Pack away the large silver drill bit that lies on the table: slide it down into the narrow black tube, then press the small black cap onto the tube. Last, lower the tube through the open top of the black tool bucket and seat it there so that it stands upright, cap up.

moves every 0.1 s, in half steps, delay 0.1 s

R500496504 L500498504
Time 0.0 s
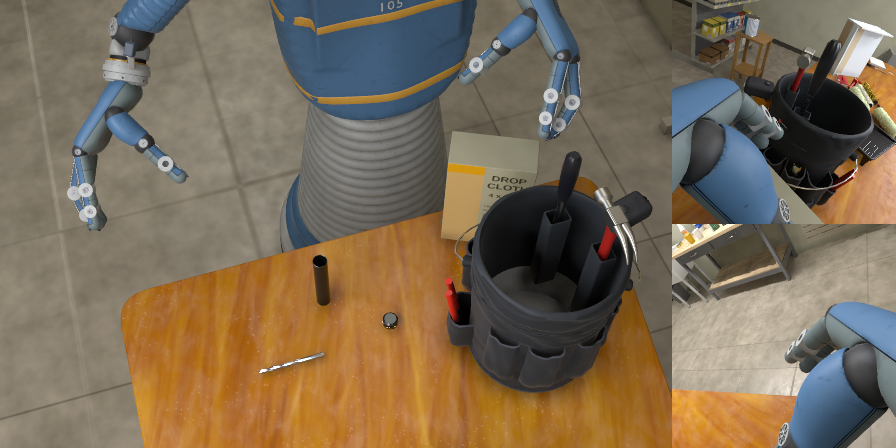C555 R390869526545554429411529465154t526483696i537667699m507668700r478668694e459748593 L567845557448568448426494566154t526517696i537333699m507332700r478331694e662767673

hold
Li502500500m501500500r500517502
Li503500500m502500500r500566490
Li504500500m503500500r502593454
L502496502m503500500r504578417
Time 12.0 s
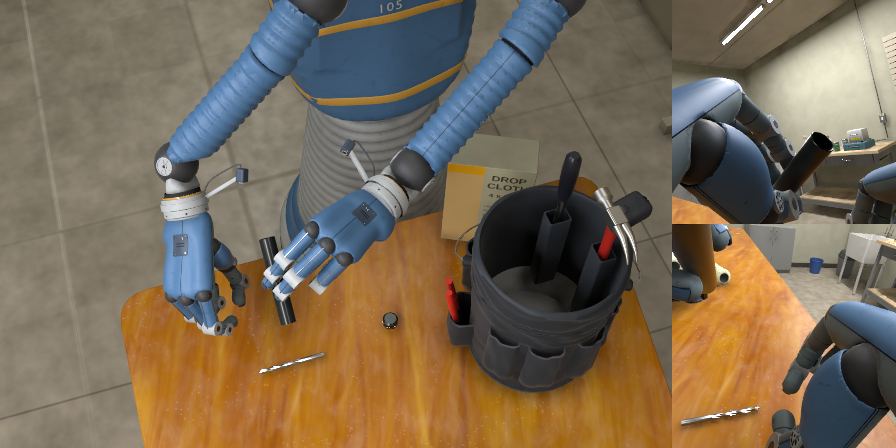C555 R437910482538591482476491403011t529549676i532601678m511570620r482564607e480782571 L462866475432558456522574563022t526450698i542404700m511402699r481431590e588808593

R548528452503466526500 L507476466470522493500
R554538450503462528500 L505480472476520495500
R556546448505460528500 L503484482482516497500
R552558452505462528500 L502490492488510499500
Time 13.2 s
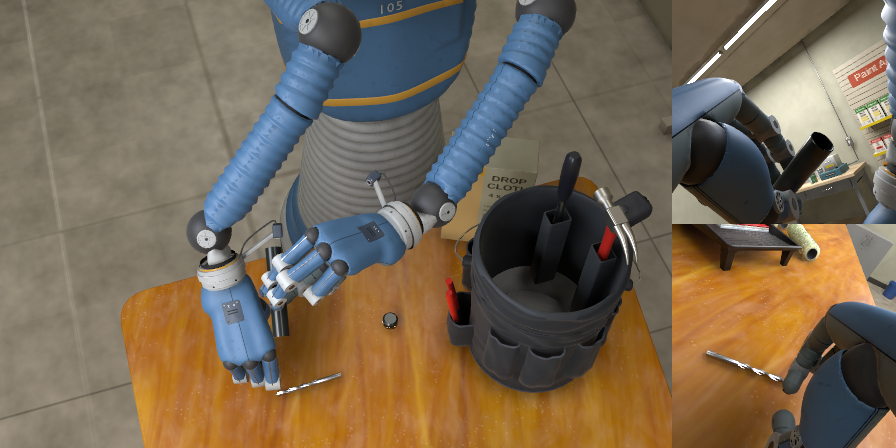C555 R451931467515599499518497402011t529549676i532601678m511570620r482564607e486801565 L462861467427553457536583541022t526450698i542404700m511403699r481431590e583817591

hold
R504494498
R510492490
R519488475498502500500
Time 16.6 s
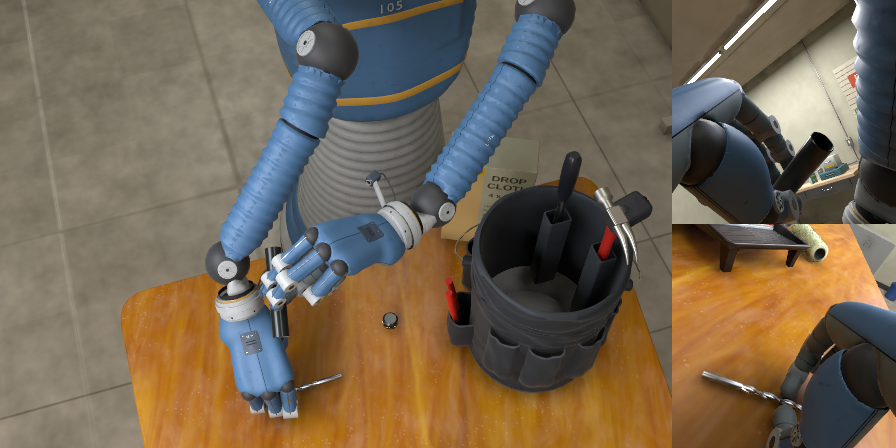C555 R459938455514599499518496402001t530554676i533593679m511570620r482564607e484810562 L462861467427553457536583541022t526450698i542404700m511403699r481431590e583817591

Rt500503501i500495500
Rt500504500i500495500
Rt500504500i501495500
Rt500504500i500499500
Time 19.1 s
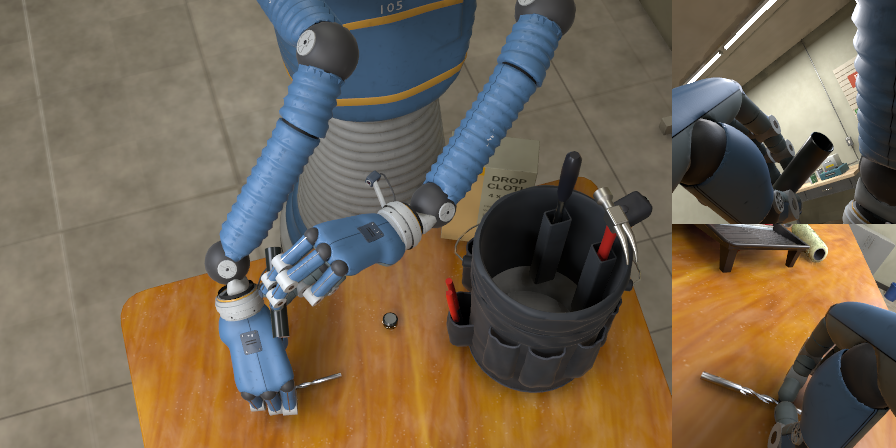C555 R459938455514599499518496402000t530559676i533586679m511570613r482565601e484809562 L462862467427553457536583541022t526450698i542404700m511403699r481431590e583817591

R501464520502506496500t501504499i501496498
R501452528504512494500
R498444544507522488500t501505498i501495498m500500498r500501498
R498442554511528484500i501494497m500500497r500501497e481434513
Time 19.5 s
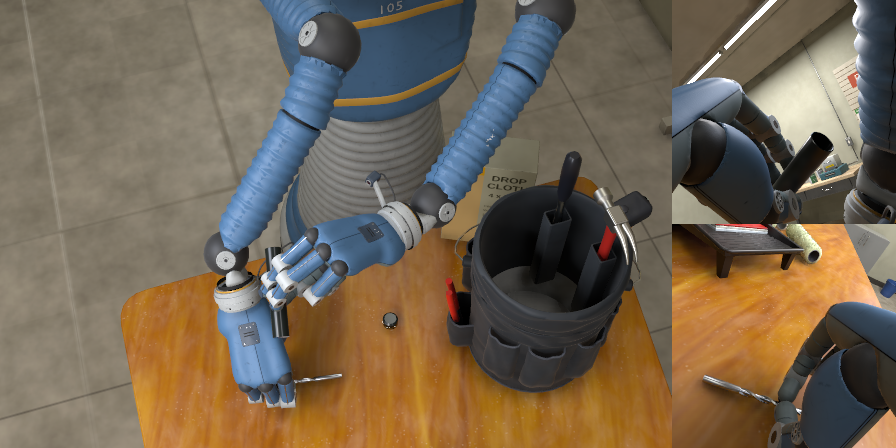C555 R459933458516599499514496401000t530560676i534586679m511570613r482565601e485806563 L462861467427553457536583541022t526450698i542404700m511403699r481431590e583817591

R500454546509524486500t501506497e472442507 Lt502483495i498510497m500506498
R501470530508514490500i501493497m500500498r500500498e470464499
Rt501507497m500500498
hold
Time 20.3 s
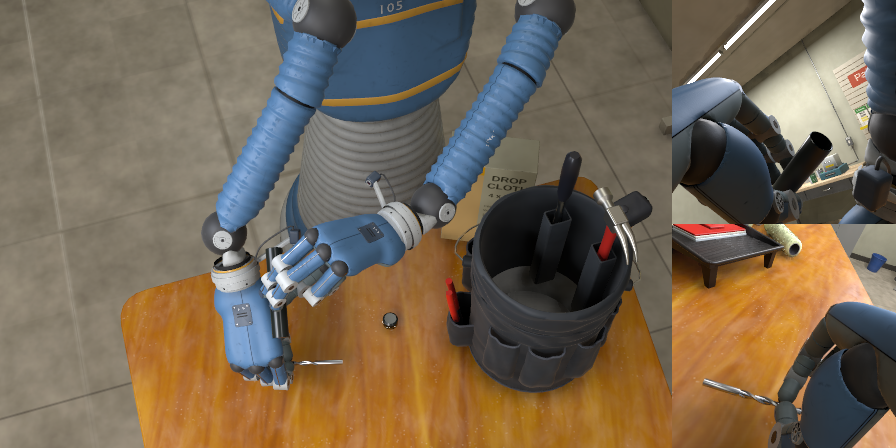C555 R459927464524597501502501400000t530560676i533585679m511571607r482567595e484794567 L462862467427553457536583541022t526450698i542403700m512402699r481431590e583817591

R501482524502504498500m500501496r500501497
R500468538506510494500r500501498
R498458552511520488500e481454513
R495448562517528483500t501507497m500500499r500501499e459430516
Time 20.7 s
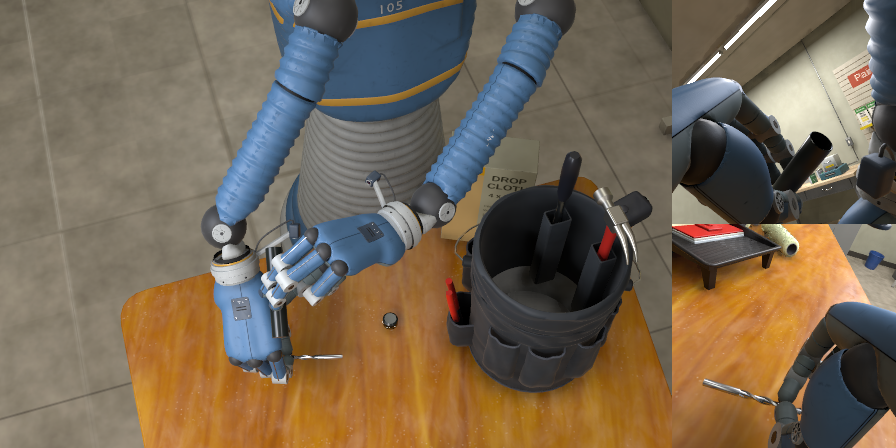C555 R459925467525597502499502400000t530559676i533585679m511572602r482568591e484792568 L462861467427553457536583541022t526450698i542403700m512402699r481431590e583817591

R493442564521534477500t501508496i501493496
R493442562525536475500t502509496i502491495
R492442558527536475500t502511495i502490494
R494444556529536475500t502512495i502489494
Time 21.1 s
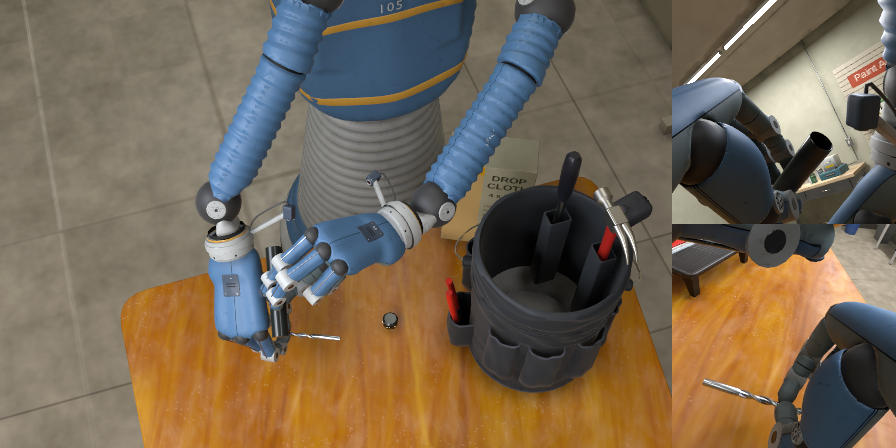C555 R458917477536593505482512402000t530560676i533585679m511572601r482569590e480779573 L462861468427553457537583541022t526450698i542403700m512402699r481431590e583817591

R492442556529536475500t502513494i502488493
R494440556531536475500
R494438558531536477500e501476518
R496436558533536479500e511484520
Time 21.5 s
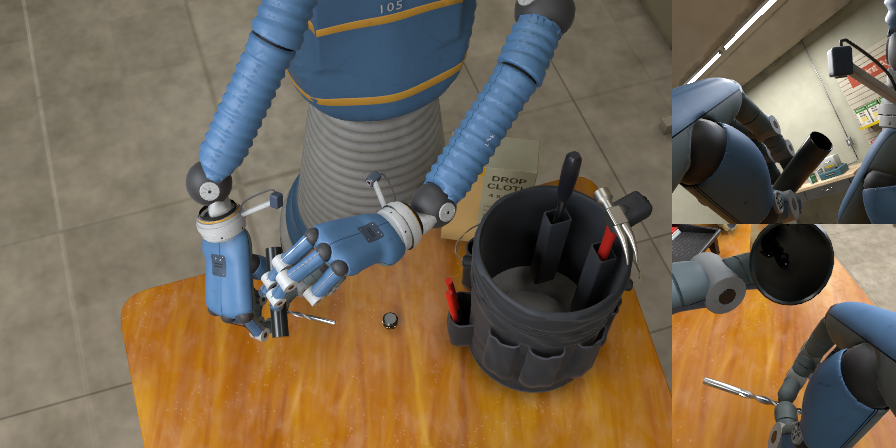C555 R458908485550586509466529411000t530560676i533585679m511572601r482569590e476770577 L462861467427553457536583541022t526450698i542403700m512402699r481431590e583817591

R499434560533536481500e519488519
R501432560535534480500e519490519
R503430562537534482500e505480520
R503428564537534482500e495474520
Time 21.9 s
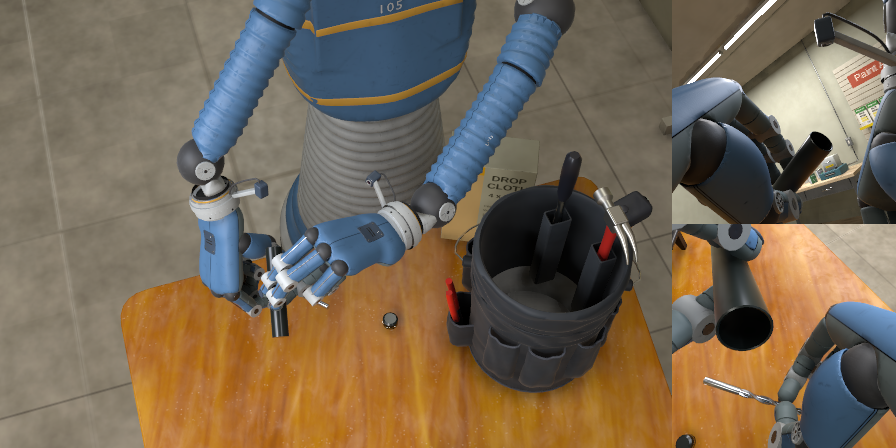C555 R458898494561578511454547425000t530560676i533585679m511572601r482569590e479765583 L462861467427553457536583541022t526450698i542403700m512402699r481431590e583817591

R503426564537534484500e491472522
R503424564537534484500e483468523
R505422564539532486500e485472521
R505420562539532486500e481472519
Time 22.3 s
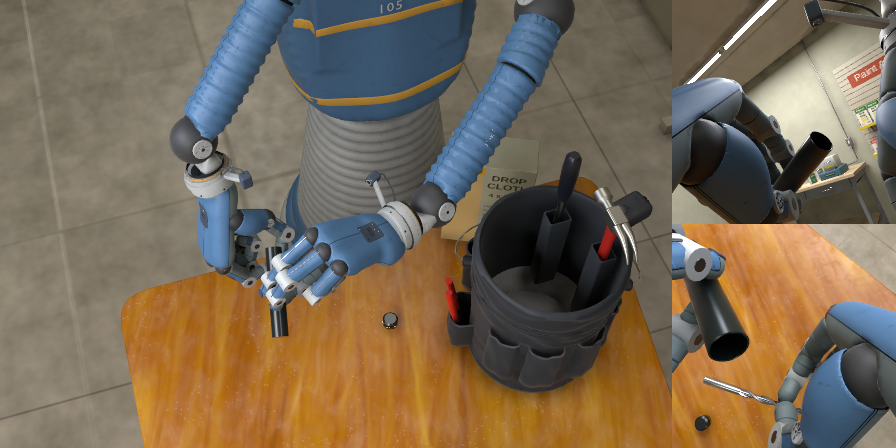C555 R459887503570570512445564446000t530560676i533585679m511572601r482569590e479759589 L462861467427553457537583541022t526450698i542403700m512402699r481431590e583817591

R505420560539532486500e473470519
R502418558537534486500e475474517
R500416554537534486500
R496414552537534486500
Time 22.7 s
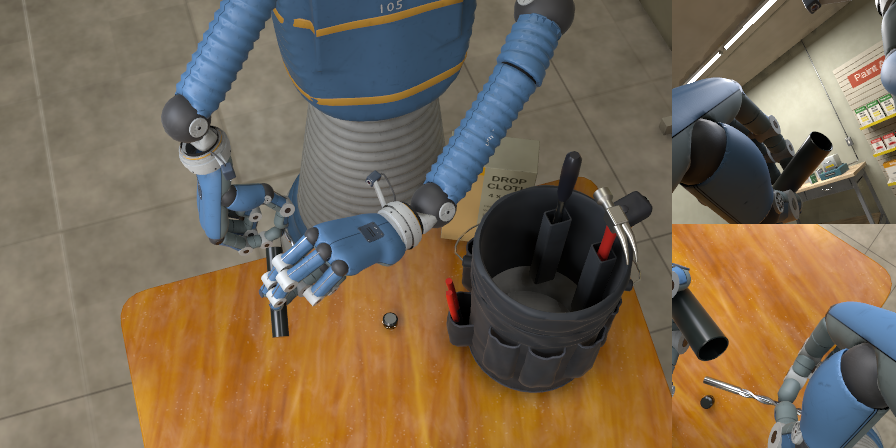C555 R460875512577563511442576470000t530560676i533585679m511572601r482569590e478752596 L462861467427553457536583541022t526450698i542403700m512402699r481431590e583817591

R496412548537534486500
R494410542538534488500
R492408538536534488500e488498495
R487406535536536488500e484500491
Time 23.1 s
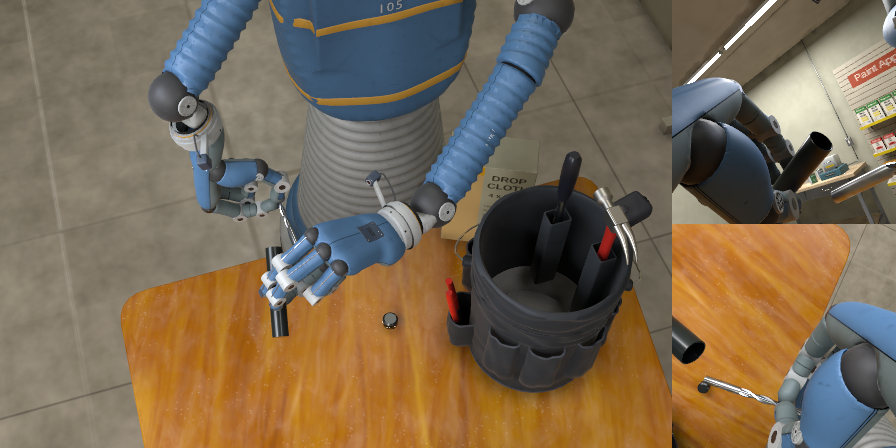C555 R459862518582557506443582497000t530560676i533585679m511572601r482569590e477748601 L462861467427553457536583541022t526450698i542403700m512402699r481431590e583817590

R485404529534536489500
R487412521532534489500
R489424512528528491500
R492440504522522491500
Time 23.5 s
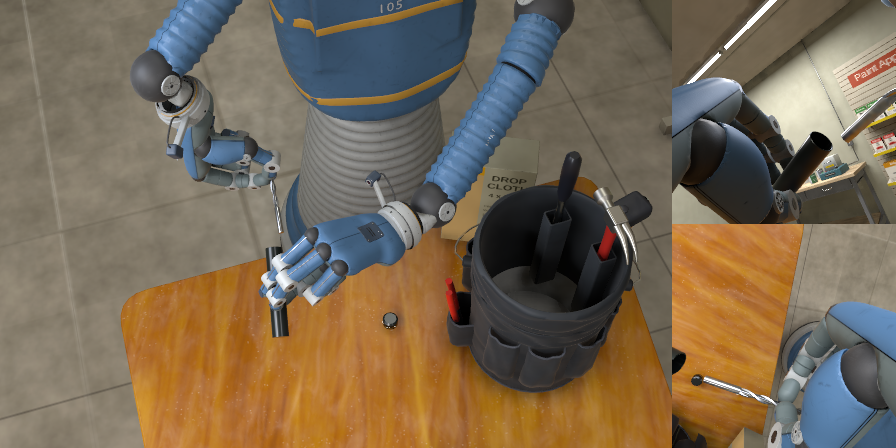C555 R457848521585553498449583522000t530560676i533585679m511572601r482569590e477747603 L462861467427553457536583541022t526450698i542403700m512402699r481431590e583817590

R494454496518518493500
R497470488512514493500
R499482482508510496500
R501492486
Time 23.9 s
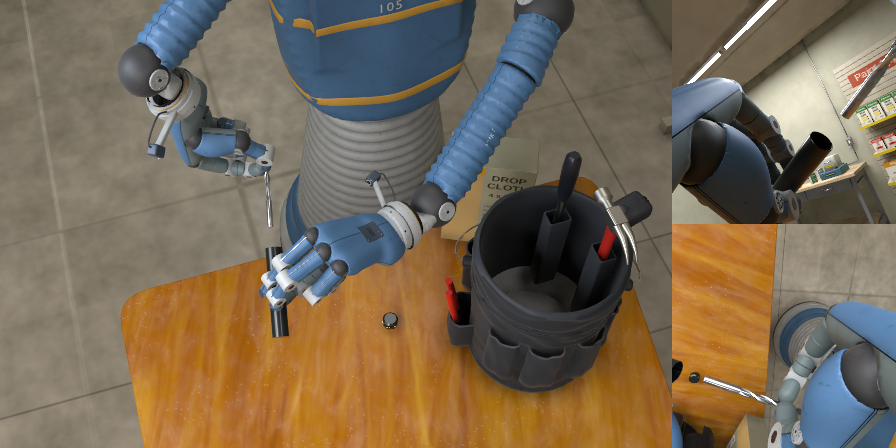C555 R456842520586551493454582535000t530560676i533585679m511572601r482569590e474746602 L462861467427553456536583541022t526450698i542403700m512402699r481431590e583817591

R502494492502502496500
R502496498
hold
hold
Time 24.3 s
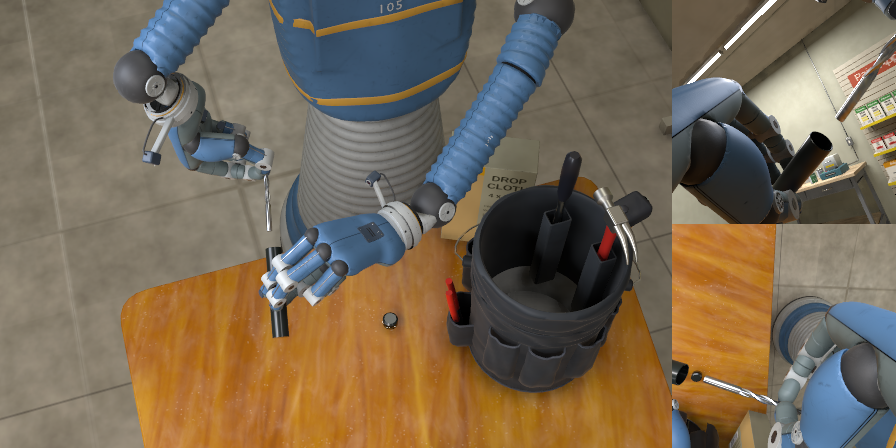C555 R456841518587550493456582537000t530560676i533585679m511572601r482569590e472747600 L462862467427553457536583541022t526450698i542403700m512402699r481431590e583817591

Rt502510495i502491495r500500499
Rt501506497i501495497m500500499
hold
hold
R504496504
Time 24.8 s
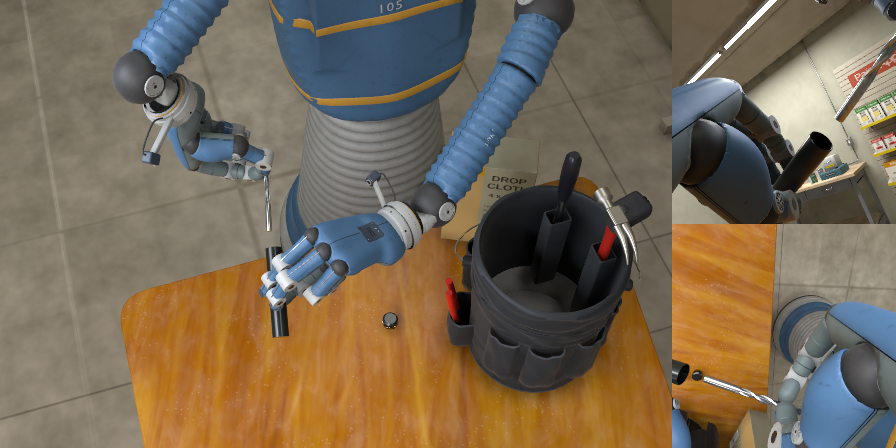C555 R456841518587549493456582537000t530560676i533585679m511572600r482569589e472747600 L462861467427553457536583541022t526450698i542403700m512402699r481431590e583817591

hold
hold
R504500498496500500500
R506504492494500500500
R507510482490498500500
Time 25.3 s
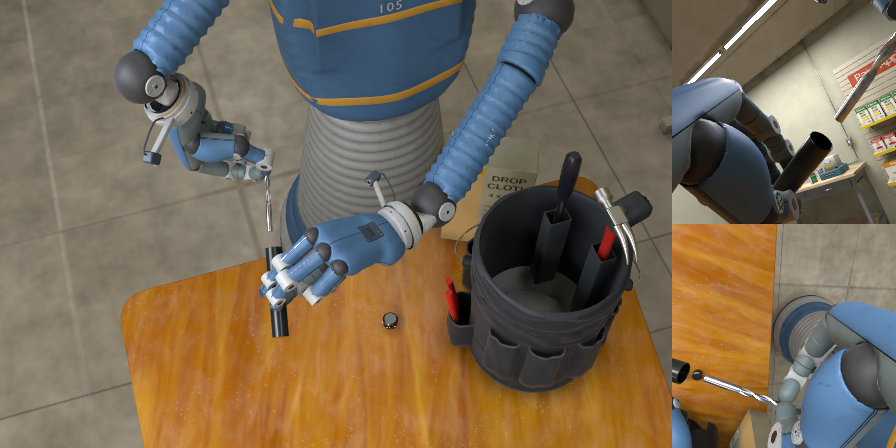C555 R456841518587549493456582537000t530560676i533585679m511572600r482569589e472747600 L462861467427553457536583541022t526450698i542403700m512402699r481431590e583817590

R507514476490498500500e497520470
R507514472e494524464 Lt503484496m499507498
R505512472t501507497i501493497m500500501
R505510470
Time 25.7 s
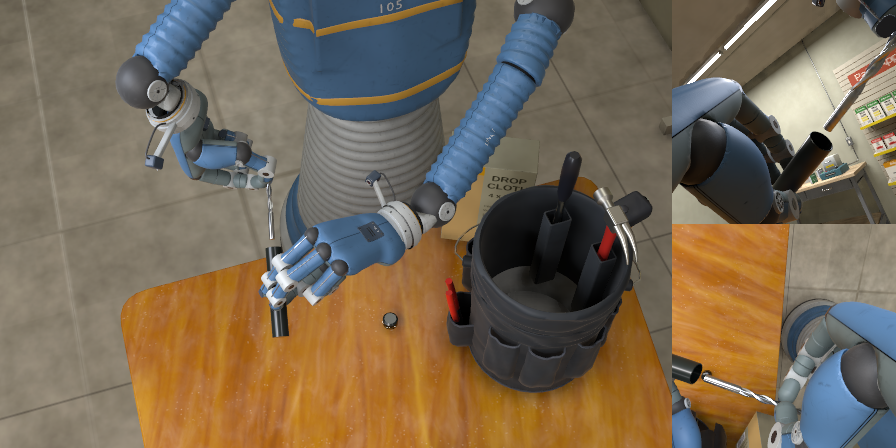C555 R457843514587549492456584533000t530560676i533585679m511572600r482569589e472748599 L462861467427553456536583541022t526450698i542403700m512402700r481431590e583817590

R505508470t502509496i502492496
R505508466t502510495i502491495
R504510464t502511494i502490494
R504514460t502513494i502489494
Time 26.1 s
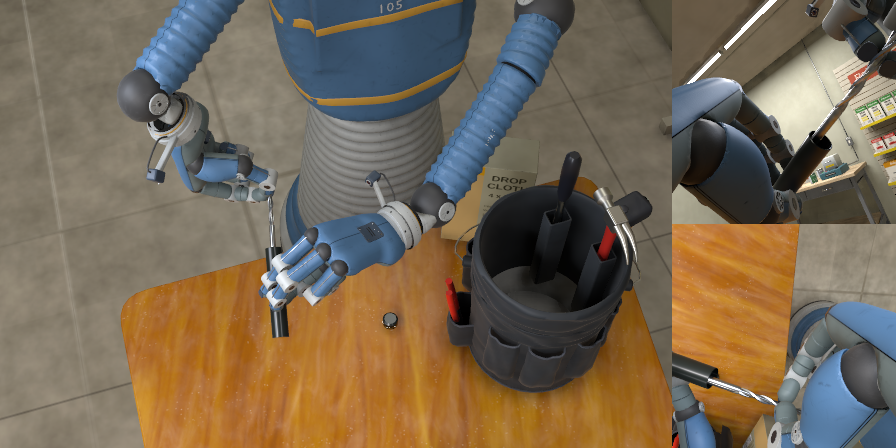C555 R457845509587549492456584532000t530560676i534585679m511572601r482569589e471750595 L462861467427553456536583541022t527450698i542403700m511403700r481431590e583817590

R504514458i502488494
R504516456
R506516458e482540449
R506516456e482542451
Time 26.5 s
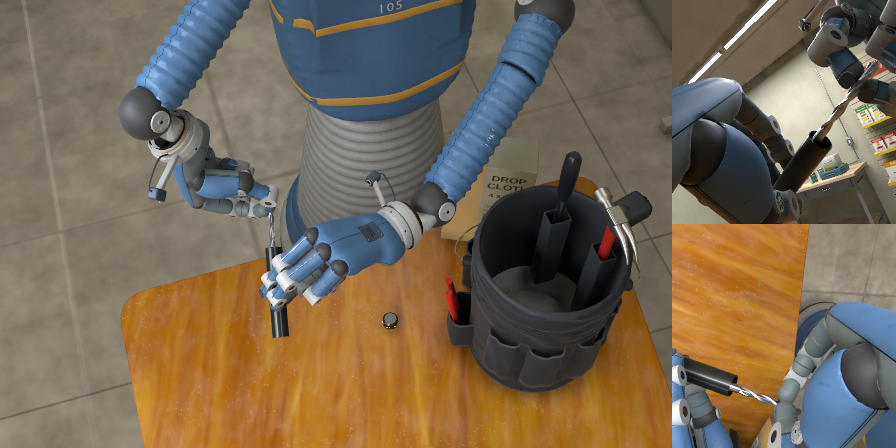C555 R458848502587549492456584532000t530560676i533585679m511572601r482569589e469753590 L462861467427553456536583541022t527450698i542403700m511403700r481431590e583817591

R506516458e482542451
R504514462e480538455
R505512470e482534461
R503506482e485526469
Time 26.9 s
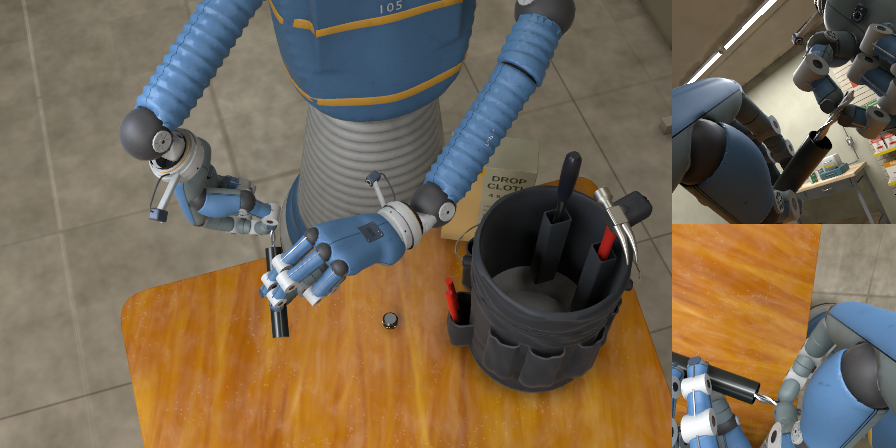C555 R458851495587549492456584532000t530560676i533585679m511572601r482569589e467758585 L462861467427553456536583541022t527450698i542403700m511403700r481431590e583817591

Re489520476
hold
hold
Rt502510495i502492495m500500499
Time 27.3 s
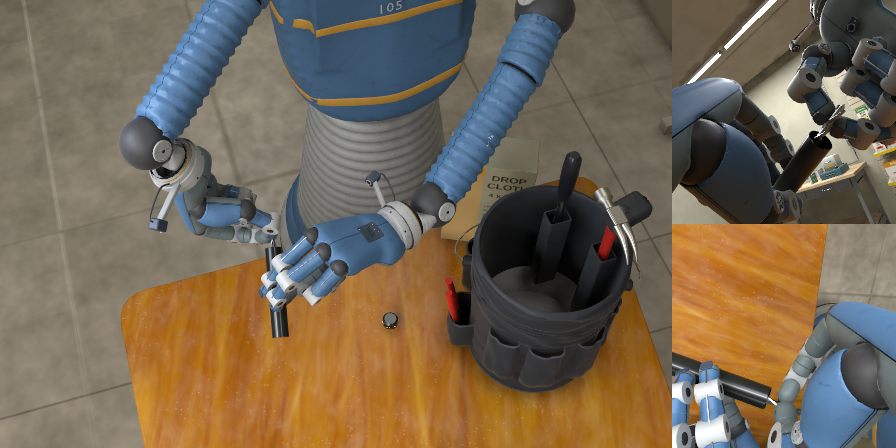C555 R459853492587549492456584532000t530560676i533585679m511572601r482569589e466759583 L462861467427553457536583541022t527450698i542403700m511403700r481431590e583817591

Rt501506497i501495497
Rt501505498i501496498
Rt500502499i500498499m500500501
Rt500499500i500501500m500500501
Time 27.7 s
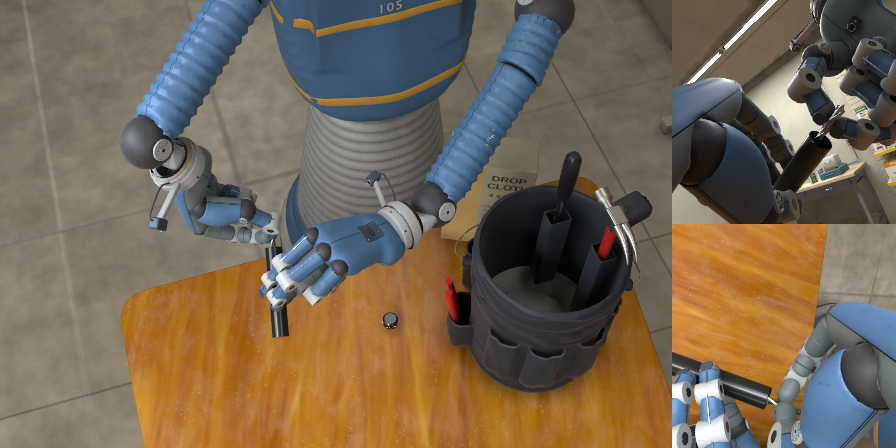C555 R459853492587549491456584532000t530560676i534585679m511572600r482569589e466759583 L462861467427553457536583541022t527450698i542403700m511403700r481431590e583817591

R502496504t500498500i500502500
Rt500496500i500503500
Rt500495500i499504500
Rt500489500i498514499m500498508r500497507
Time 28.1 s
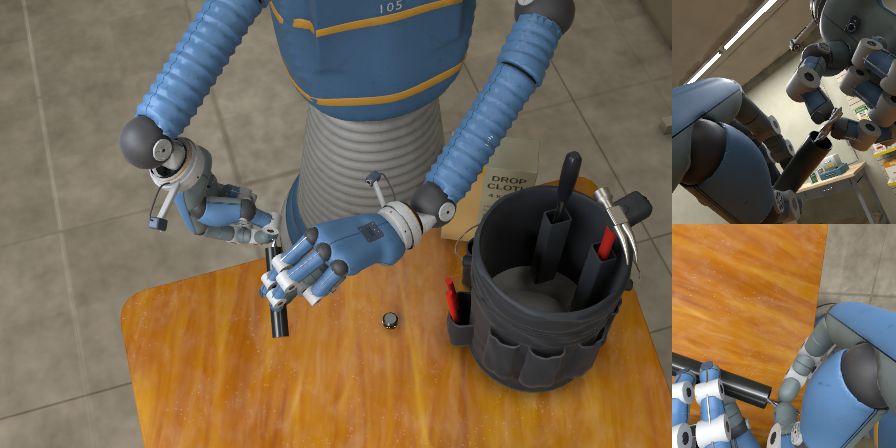C555 R459853492587549491456584532000t530558676i534588679m511572601r482569589e466759583 L462861467427553457536583541022t527450698i542403700m511403700r481431590e583817591

Rt500489501i498516499m500499509r500495510
Rt500494500i499511500m499500509r500497512
Rm499500510r500499509
Rm500499508r500500506
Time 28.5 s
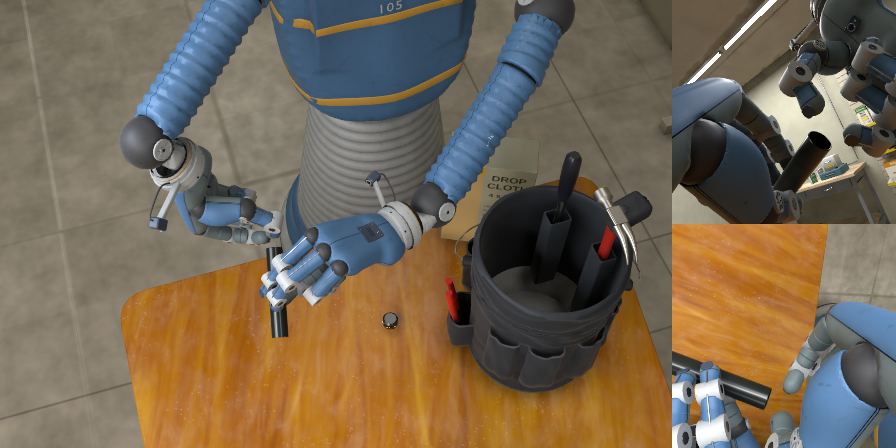C555 R459853492587549491456584532015t530546677i531603678m511571610r482565599e466759583 L462862467427553457536583541022t527451698i542404700m511403700r481431590e583817591

Rm500499506r500500504
Rm500500503
hold
hold
hold
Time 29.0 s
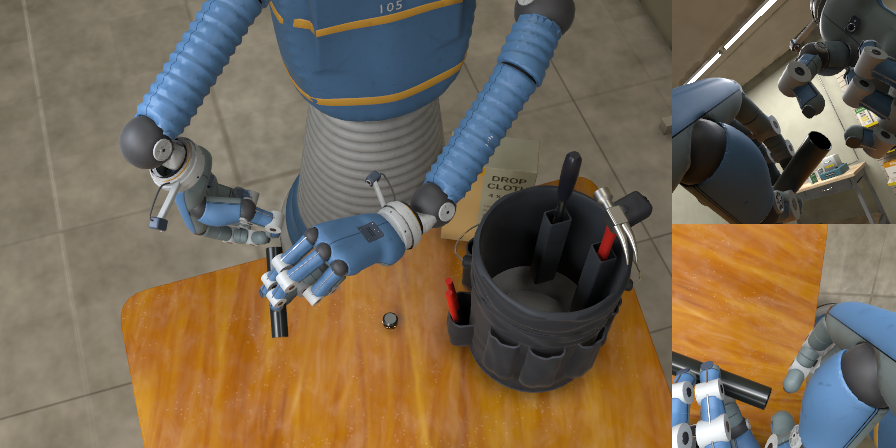C555 R459853492587549491456584532014t530547676i532603679m511570619r482565606e466759583 L462861467427553457536583541022t527451698i542404700m511403700r481431590e583817591

Lt501483495m500507497
hold
hold
R501492512
R497486522
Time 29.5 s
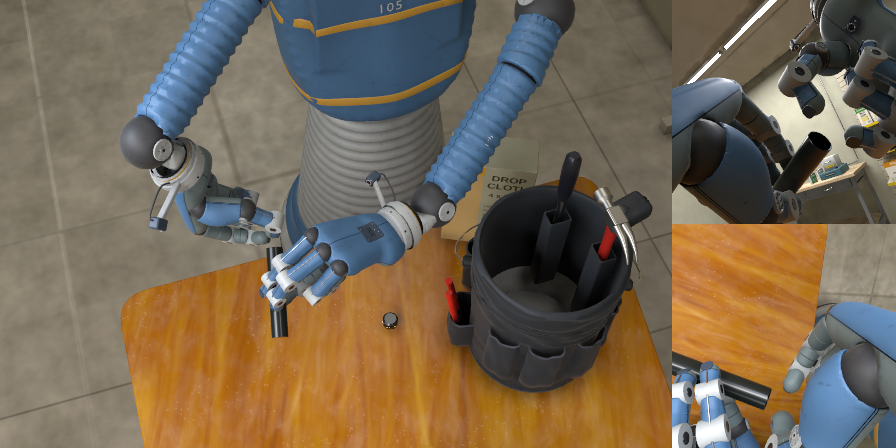C555 R459853492587549491456584532014t530547676i532603679m511570619r482565606e466759583 L462861467427553457536583541022t526451698i542404700m511403700r481431590e583817591

R488474541
R478462557
R469454567
R465452570e491478520
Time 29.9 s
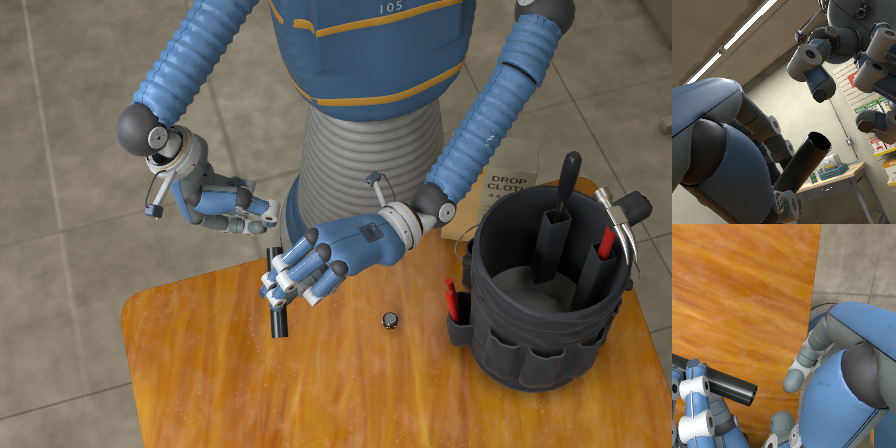C555 R456848499587549490456584532014t530547676i532603679m511570619r482565606e467754588 L462861467427553457536583541022t526451698i542404700m511403700r481431590e583817591

R468458557e491486512
R478468543e490496502
R487480525502498500500e490504490
hold
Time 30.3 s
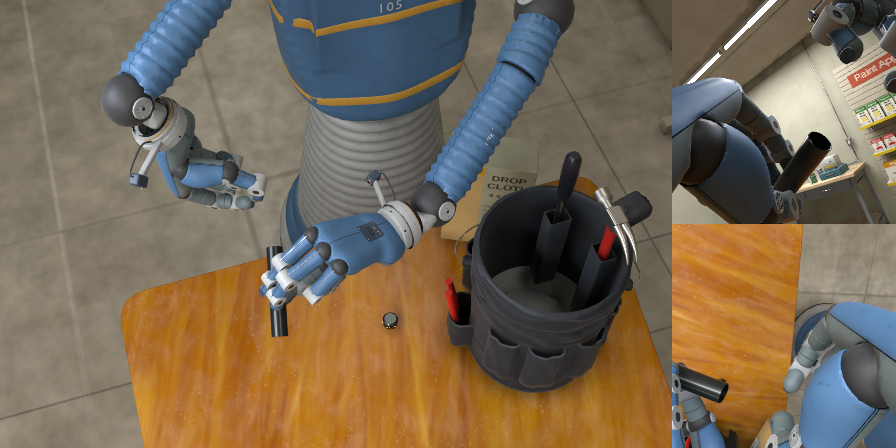C555 R451843506587549490456584532014t530547676i532603679m511570619r482565606e467750593 L462861468427553457536583541022t526451698i542404700m511403700r481431590e583817591

hold
hold
R502496506
hold
hold
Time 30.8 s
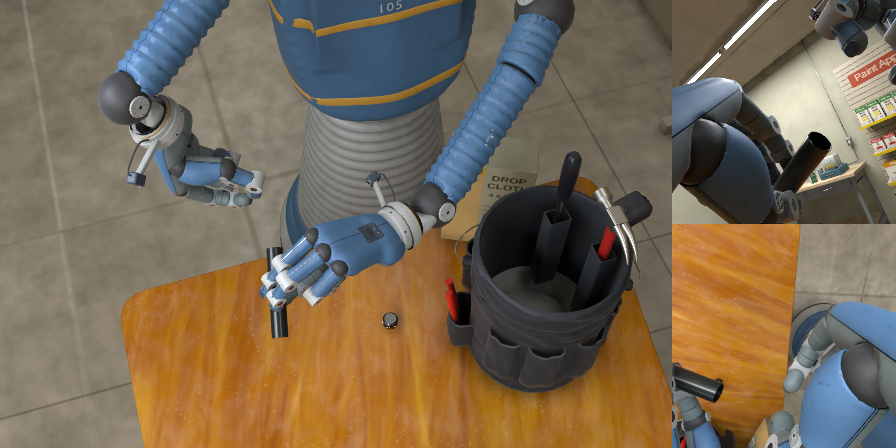C555 R451843506587549491456584532014t530547676i532603679m511570619r482565606e466750592 L462862467427553457536583541022t526451698i542404700m511403700r481431590e583817590

hold
Rt499499501i499502502m500500501
Rt499489511i498516514m499498515
Rt498466521i500537521m498517549
Rt500449519i508548517m497562573
Rt500450508i506543504m501594559
